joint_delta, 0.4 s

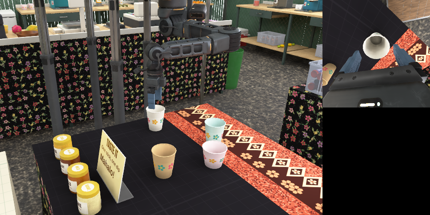R joints 31 89 95 118 93 86 31, 346 -457 135, 0 1 -100, 0 100 1, 94. Torso joints 259. Camera 697 -1639 658, -24 88 -41, 96 27 1

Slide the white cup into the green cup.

R499471532496545485499480
